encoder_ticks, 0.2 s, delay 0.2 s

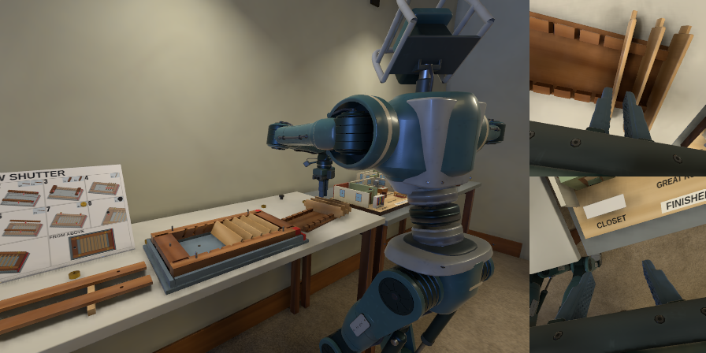R joints 74 89 -76 126 -91 89 32, 329 -374 162, 0 0 -100, 10 -100 0, 63. L joints 88 8 -100 84 -91 79 -86, 447 -33 101, 0 -1 -100, 30 -95 1, 16. Torso joints 423. Base. Camera -391 695 388, 87 -45 -19, -46 -89 0
2894,3056,1185,3481,1007,3061,2408,63,3048,2134,911,3003,1013,2950,1069,16,423,0,0,2048

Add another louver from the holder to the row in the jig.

2894,3056,1185,3481,1007,3061,2408,63,3042,2134,908,3000,1008,2946,1067,20,423,0,0,2048
